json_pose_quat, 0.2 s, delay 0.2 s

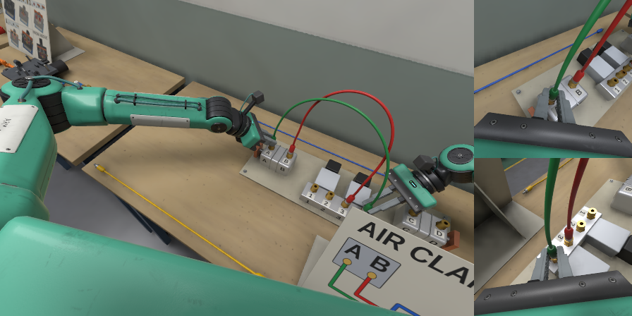R 448 -269 81, -36 67 -64, 88 48 1, 15. L 599 18 105, 34 -68 -65, -90 -44 0, 15. Base. Camera 129 15 622, 58 14 -80, 23 -97 0
{"right": {"position": [0.448, -0.269, 0.081], "rotation": [0.361, -0.460, -0.782, -0.218], "gripper": 0.015}, "left": {"position": [0.599, 0.018, 0.105], "rotation": [0.218, 0.772, -0.481, 0.355], "gripper": 0.015}, "base": [0.000, 0.000, 0.000]}

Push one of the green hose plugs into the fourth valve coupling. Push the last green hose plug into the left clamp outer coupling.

{"right": {"position": [0.448, -0.268, 0.082], "rotation": [0.363, -0.459, -0.781, -0.220], "gripper": 0.025}, "left": {"position": [0.599, 0.017, 0.106], "rotation": [0.221, 0.771, -0.480, 0.357], "gripper": 0.025}}
